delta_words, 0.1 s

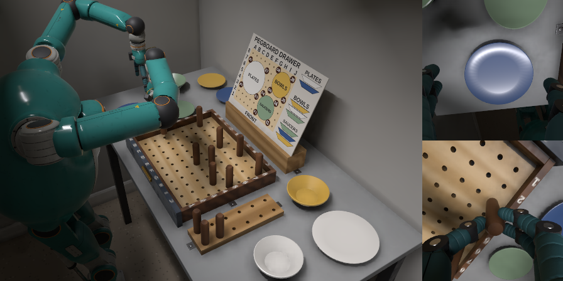R -201 837 1211, 0 100 -1, -92 1 39, 15, tips 0 -16 145, 12 14 147, -12 18 147. L -297 808 1425, 0 100 0, 32 0 -95, 126, tips 0 75 145, 12 -74 147, -12 -74 147. Base. Camera 974, -1 62 78, 100 2 0

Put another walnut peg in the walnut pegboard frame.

R down 2 tipaway 0 close 14t500514494i500490496m500488496 L right 0 B500500500
